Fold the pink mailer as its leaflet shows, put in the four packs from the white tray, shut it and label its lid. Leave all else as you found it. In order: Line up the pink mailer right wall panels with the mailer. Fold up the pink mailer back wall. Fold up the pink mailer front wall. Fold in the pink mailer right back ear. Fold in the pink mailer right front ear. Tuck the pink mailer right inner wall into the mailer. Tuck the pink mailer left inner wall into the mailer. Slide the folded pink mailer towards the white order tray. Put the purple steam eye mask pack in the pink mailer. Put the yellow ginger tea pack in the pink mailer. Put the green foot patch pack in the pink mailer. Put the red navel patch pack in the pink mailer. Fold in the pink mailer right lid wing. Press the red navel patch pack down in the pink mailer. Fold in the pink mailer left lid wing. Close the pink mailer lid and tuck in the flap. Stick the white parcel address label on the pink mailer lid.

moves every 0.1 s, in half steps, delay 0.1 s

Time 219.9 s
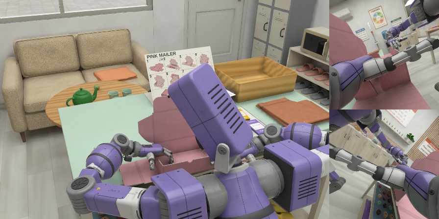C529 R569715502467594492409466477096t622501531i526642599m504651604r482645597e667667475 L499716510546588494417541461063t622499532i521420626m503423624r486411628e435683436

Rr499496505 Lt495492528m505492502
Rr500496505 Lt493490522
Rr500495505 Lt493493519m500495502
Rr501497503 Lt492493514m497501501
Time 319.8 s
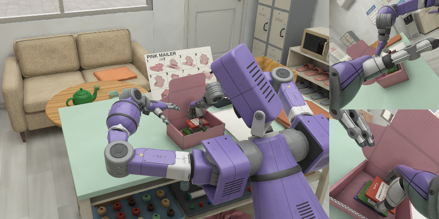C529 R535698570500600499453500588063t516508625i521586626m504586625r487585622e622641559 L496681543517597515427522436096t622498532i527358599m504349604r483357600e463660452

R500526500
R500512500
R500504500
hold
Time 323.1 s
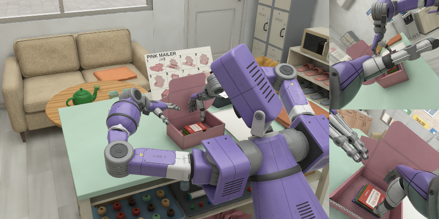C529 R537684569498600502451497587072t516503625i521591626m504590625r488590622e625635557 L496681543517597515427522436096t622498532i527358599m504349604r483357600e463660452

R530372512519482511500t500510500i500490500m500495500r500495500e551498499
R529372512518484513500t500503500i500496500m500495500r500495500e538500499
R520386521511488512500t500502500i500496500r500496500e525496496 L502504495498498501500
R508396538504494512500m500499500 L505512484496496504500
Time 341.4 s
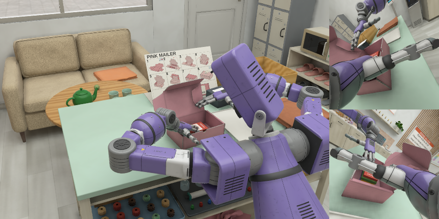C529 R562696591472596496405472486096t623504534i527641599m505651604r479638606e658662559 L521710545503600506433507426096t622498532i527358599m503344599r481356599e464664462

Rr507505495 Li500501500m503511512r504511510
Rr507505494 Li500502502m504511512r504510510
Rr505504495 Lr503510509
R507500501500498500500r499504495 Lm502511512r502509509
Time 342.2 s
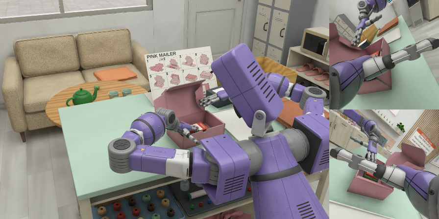C529 R568695591472596495406472482096t623504533i527641599m505651604r481648594e661662558 L521710545503600506433507426096t622498532i527358599m505344599r483356598e464664462

R569496521498492501500r494503494e524498490 Lr498510509
R550500520500496500500r502498502 Lr499509509
R532500515r508494509 Lm500511512r500510510
R515502508r508493510 Lm501511512r501511510
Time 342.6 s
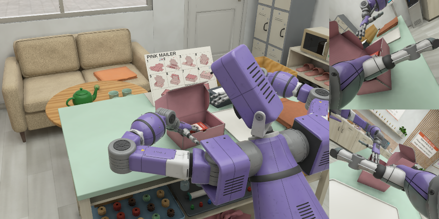C529 R581694595472596494407471477096t623504533i527641599m505651604r476649591e666662555 L521711545503600506433507426096t622498532i526358599m503344599r481356598e464665462

Rr505495507 Lm502511512r502510509
Lm503511512r503509509
Lm503511512r504511510
Lm503511512r503511510
hold
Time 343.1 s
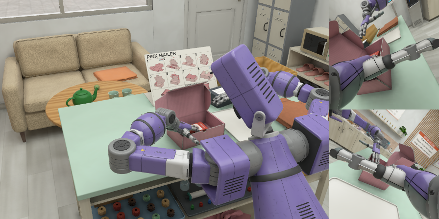C529 R582694595473596494407472477096t623504533i527641599m505651604r482643600e667663555 L521710545503600506433507426096t622498532i526358599m505344599r484356598e464665462

Lm501511512r501510510
Lm500511512r500510509
Li500501500m499511512r499509509
Lm498511512r498510510
Lm498511512r498509509
Li500499500m498511512r498511510
R508498494500500496500 L496514496m499511512r499511510
R520496481500502491500 L496504496m500511512r501511510
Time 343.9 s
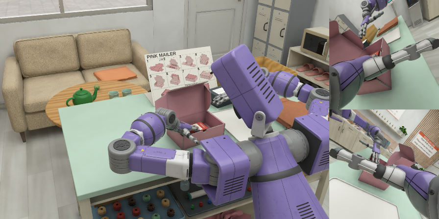C529 R582694595473596494407472477096t623504533i527641599m505651604r482643600e667662555 L521710545503600506433507426096t622498532i526359599m503344599r482356598e464664462

R530490462502508486500 L493482495m501511512r502511510
R537488445505510479500 L491458491m502511512r503509509e504474512
R511494436504510478500e532476475 L478440484493500504500m503509509r503504504e500470491
R465510435503508479500e497476499 L461430477m502501500r501495496
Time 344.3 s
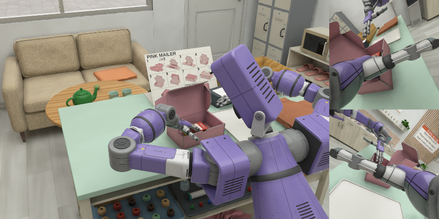C529 R588692588482598497404482481096t623504533i527641599m505651604r482643600e674660550 L520706544501600502433503426096t622498532i526358599m504353609r483365607e464662463

R426522437502504481500e466478522 L438442466501500497500m500496495r499492493
R411528439503504483500e448482531 L419466458505500493500m499494494r498493493
R418538447501502488500e445484528 L407482453509500491500m498495496
R433550460501502493500e453494526 L406486451509500491500m499497498
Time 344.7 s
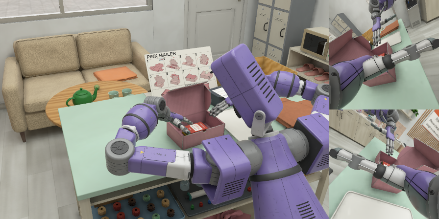C529 R577696575497600499401497485096t623503533i527641599m505651604r482643600e669655553 L509694537503600504433505426096t622498532i526358599m505352607r483359602e463660452

R457556477 L407490462509498491500
R476552488 L404494474509496491500m500498497
R489546496 L402502491509496491500m500497496
R497540499 L401506507509494491500m500496495
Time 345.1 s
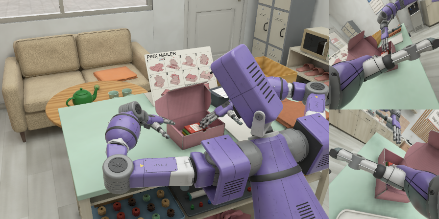C529 R567706569500600500401500486096t623503533i527641599m505651604r482643600e662656557 L489692529510599511434515426096t622498532i526358599m504349605r483357600e464663436

R502536499m499497504 L415510536508492494500
R502534499m499491509 L437510565504490498500m500496495
R500530500m499489512r501496504 L450508588500488500500m500498497e492490578
Rm499489512r501494506 L459506592500488500500
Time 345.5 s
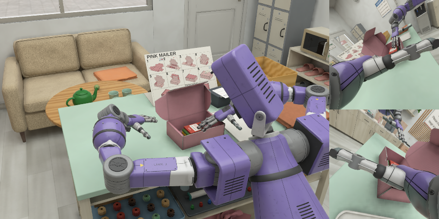C529 R566711569495600501401495487096t623503533i527641599m504657597r482646596e664659556 L472693536514597518439523424096t622498532i526358599m504346602r483357600e463664441

Rm498489512r501492508 L467504581501490502500
Rr501489510 L479506560501492502500m500497496
Rm497489512r501490510 L487502536501494502500
Rm497489512r501492508 L493502517
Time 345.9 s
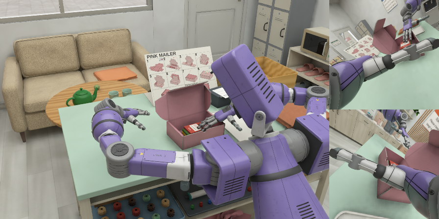C529 R566711569492600501401493486096t623503533i527641599m505656598r483644598e664660556 L465694552514597518444523420096t622498532i526358599m504347603r483357600e463663456

Rr501494507
Rr501496506
Rr501496505
Rm499489512r502493507
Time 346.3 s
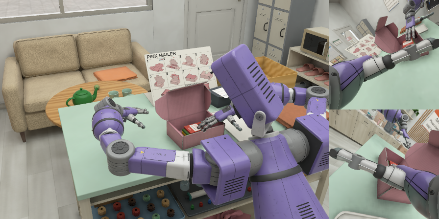C529 R566711569492600501401492486096t623503533i527641599m504656598r482645598e664660556 L464694554513597519445523419096t622498532i526358599m504346602r483357600e463663458

Rm499489512r502495506
Rr502494506 L496502502
Rm499489512r502495505
Rr502498502
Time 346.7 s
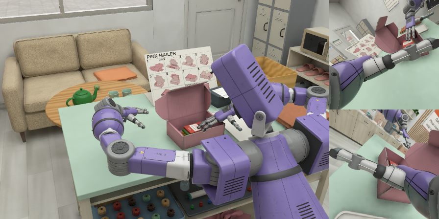C529 R566711569492600501401492486096t623503533i527641599m504656598r483645598e664660556 L464694553513597519445523419096t622498532i526358599m504346602r483357600e463663458

Rr502497503
Rm499489512r502495505 L499502503
Rr501494506 L504504507
Rm498489512r501491509 L522514522502504499500
Rr501490510 L540522536504508496500m500498498
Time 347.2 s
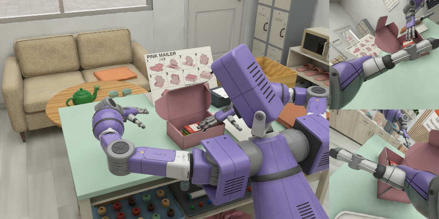C529 R566711569492600501401492487096t623503533i527641599m505656598r483645597e664660556 L465694554513597519445523420096t622498532i526358599m504346602r483357600e463663458

Rr501490510 L550524537506512495500
L545518522504514496500m500499499
Rm498489512 L535506485504522498500m500502502
L529494452502528499500e496496470
